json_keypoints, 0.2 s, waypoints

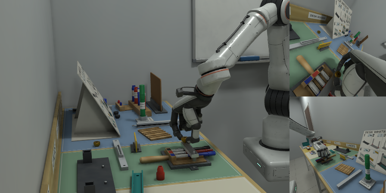R 477 185 42, 1 0 -100, 37 -93 0, 15, tips 23 40 155, 28 90 157, 9 63 98, -14 59 88, -31 58 80. Base. Camera 683 1458 483, -5 -98 -21, -100 6 -3
{"arm": {"points": [476.6, 184.7, 162.2, 470.9, 201.4, 42.2, 483.8, 169.2, 42.1], "thumb": [22.6, 40.5, 154.8], "index": [28.1, 90.0, 156.5], "middle": [9.0, 63.0, 98.3], "ring": [-14.2, 59.4, 88.4], "little": [-31.2, 57.6, 79.8]}, "base": [0.0, 0.0, 0.000]}

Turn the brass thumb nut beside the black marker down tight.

{"arm": {"points": [476.5, 184.7, 162.2, 472.3, 197.8, 42.2, 482.3, 172.8, 42.2], "thumb": [8.2, 46.6, 154.8], "index": [40.8, 83.8, 156.6], "middle": [9.0, 63.1, 97.7], "ring": [-14.3, 59.4, 88.6], "little": [-30.8, 57.6, 79.8]}, "base": [0.0, -0.1, 0.000]}
